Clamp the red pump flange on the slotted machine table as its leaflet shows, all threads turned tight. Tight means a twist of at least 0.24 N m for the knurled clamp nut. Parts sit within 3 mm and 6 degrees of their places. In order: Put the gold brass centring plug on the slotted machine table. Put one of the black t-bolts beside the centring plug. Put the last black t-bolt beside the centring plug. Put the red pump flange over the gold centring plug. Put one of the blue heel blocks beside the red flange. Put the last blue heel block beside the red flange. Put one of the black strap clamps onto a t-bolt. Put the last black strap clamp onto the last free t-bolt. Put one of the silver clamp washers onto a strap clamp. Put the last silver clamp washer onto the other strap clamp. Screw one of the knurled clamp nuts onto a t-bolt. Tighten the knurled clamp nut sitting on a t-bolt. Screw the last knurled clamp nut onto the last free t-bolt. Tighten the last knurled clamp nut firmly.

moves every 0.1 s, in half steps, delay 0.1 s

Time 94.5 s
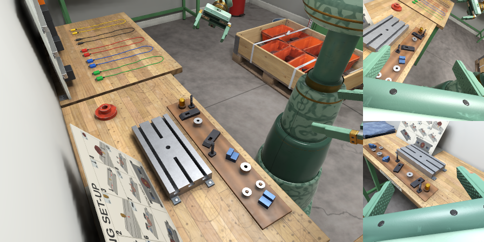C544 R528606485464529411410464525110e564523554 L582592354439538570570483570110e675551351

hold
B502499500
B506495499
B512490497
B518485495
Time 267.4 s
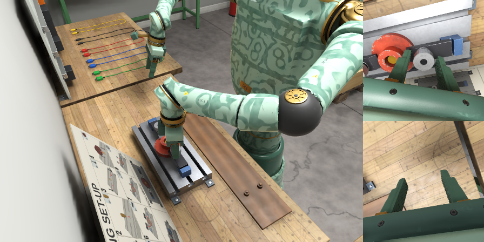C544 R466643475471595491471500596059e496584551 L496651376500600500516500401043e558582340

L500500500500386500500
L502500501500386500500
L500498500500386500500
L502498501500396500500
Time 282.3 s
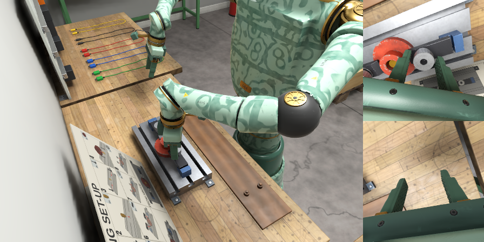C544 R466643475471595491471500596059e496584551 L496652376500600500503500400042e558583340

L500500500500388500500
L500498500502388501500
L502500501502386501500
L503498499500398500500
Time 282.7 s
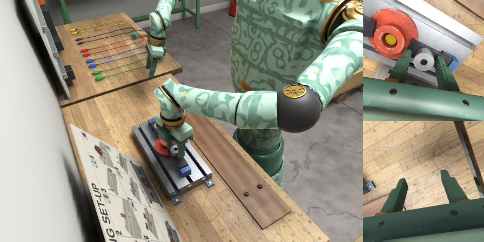C544 R466643475471595491471500596059e496584551 L496652376500600500575500433042e557579340

L500498500500418500500
L500498500500446500500
L500500500500474500500
hold
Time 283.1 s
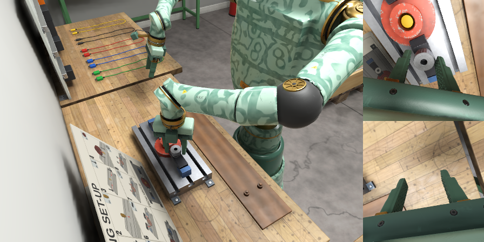C544 R466643475471595491471500596059e496584551 L496652376500600500599500487042e557576340

hold
L502498501500502500460
L502498501500500500460
L501498498500500500462
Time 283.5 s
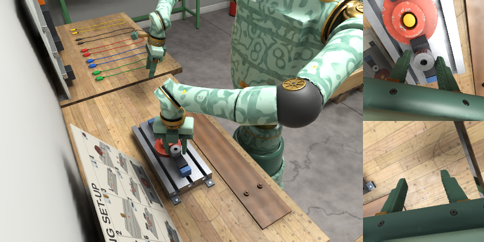C544 R466643475471595491471500596059e496584551 L496652376500600500600500490032e557576340

hold
L500500500500514500500
L500500500500536500500
L500500500500562500500
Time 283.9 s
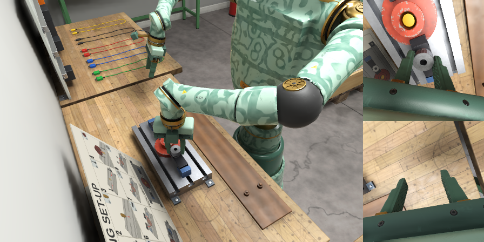C544 R467643475471595491471500596059e496584551 L496652375500600500599500484032e557577340

L500500500499586502500
L500500500499602502500
L500500500500608500500
L500500500500608500500
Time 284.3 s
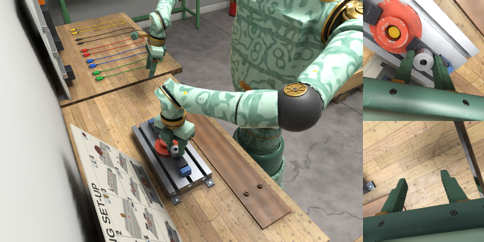C544 R467643475471595491471500596059e496584551 L496652375500600500577500436032e558579340

L500500500500606500500
L499500502499608502500
L499500502500608500500
L499500502500608500500
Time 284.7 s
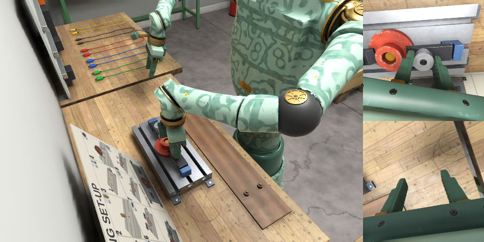C544 R467643475471595491471500596059e496584551 L496652375500600500510500401032e558583340

L500500500502608501500
L500500500501608503500
L500500500501606503500
L499500502499606502500
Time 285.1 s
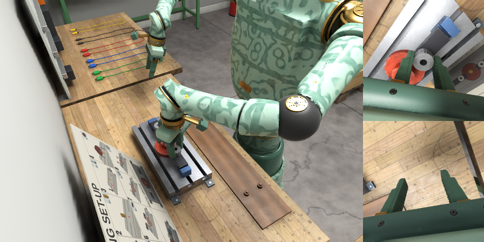C544 R467643475471595491471500596059e496584551 L496652375500600501438501422032e559586340

L499500502500608500500
L499500502500608500500
L501500503499608502500
L501500503499608502500
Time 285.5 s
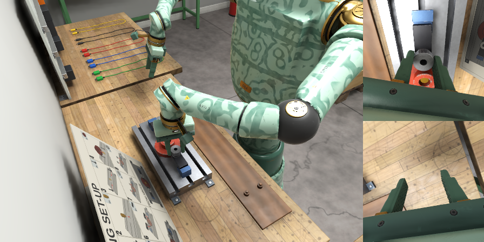C544 R467643475471595491471500596059e496584551 L496652375500600500400500496032e560590341

L501500503502610501500
L501500503502610501500
L500500500500612500500
L500500500500612500500
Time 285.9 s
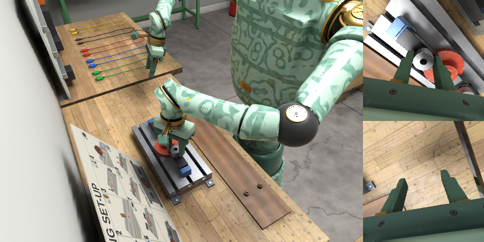C544 R467643475471595491471500596059e496584551 L496652376500600501419500558034e561592342

L500500500500610500500
L500500500500602500500
L500500500499588502500
L502500501500570500500
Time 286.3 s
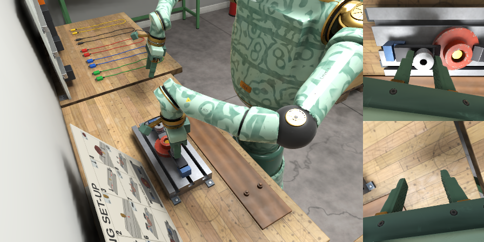C544 R467643475471595491471500596059e496584551 L496652375500600500481500598033e561595343

L502500501500554500500
L502500501500538500500
L500500500500526500500
L502500501500514500500
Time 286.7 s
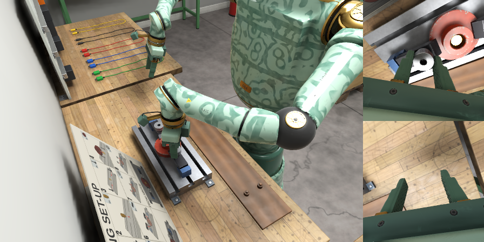C544 R466643475471595491471500596059e496584551 L496652376500600500523500597033e561596343

hold
hold
L502500501500512500500
L502500501500524500500
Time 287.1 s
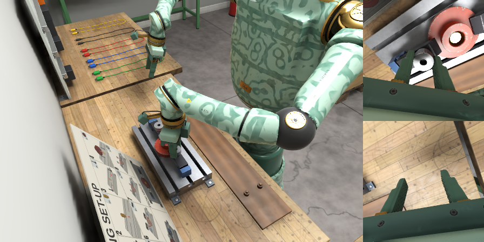C544 R466643475471595491471500596059e496584551 L496652376500600500527500596032e561596343

L500500500500526500500
L500500500500522500500
L500500500500516500500
L502500501500512500500
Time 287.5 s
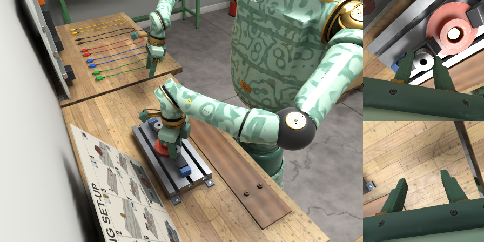C544 R467643475471595491471500596059e496584551 L496652376500600500539500592033e561596343

hold
hold
L502500501500504500513
hold
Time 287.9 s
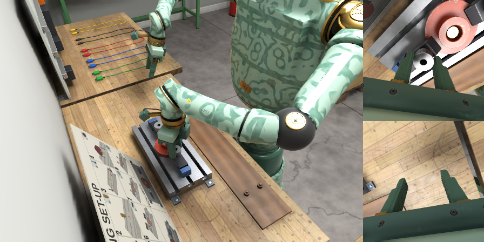C544 R466643475471595491471500596059e496584551 L496652376500600500542500591033e561597343

hold
hold
L500496500500500500503
L500480500
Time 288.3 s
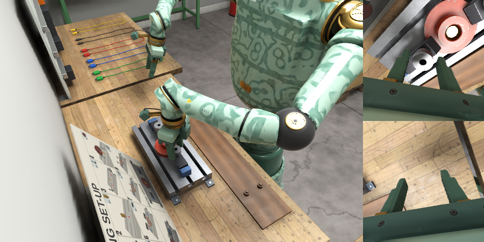C544 R467643475471595491471500596059e496584551 L496652376500600500544500590046e562597343

L501462498500500500507
L506440494501496503500
L515426491500490504504
L532442480499480506500
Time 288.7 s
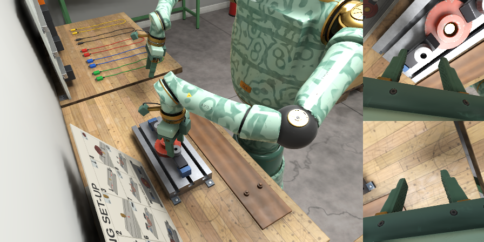C544 R466643475471595491471501596059e496584551 L496645375499600500543500590056e561593341

L548470468499470509504
L556492462500464512500
L558500460499462513504
L556502462499462513500
